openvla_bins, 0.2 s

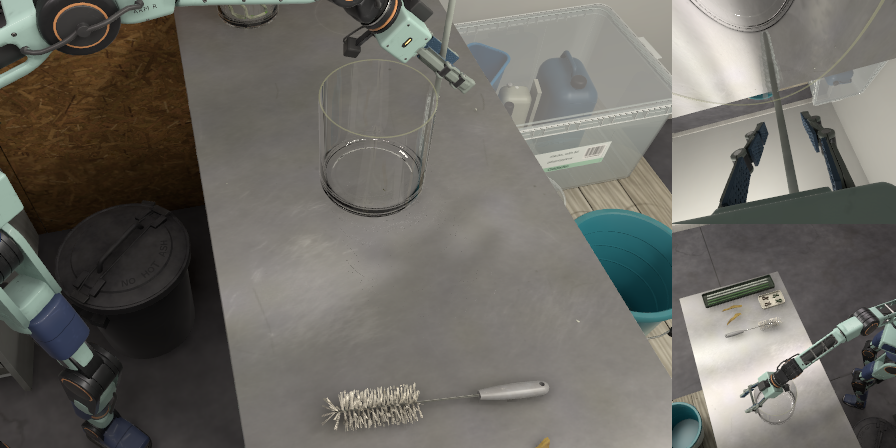R 197 -259 1098, 69 29 66, -26 -76 60, 60. Camera 926, 1 -63 -78

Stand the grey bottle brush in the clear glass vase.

128 128 128 128 128 128 111
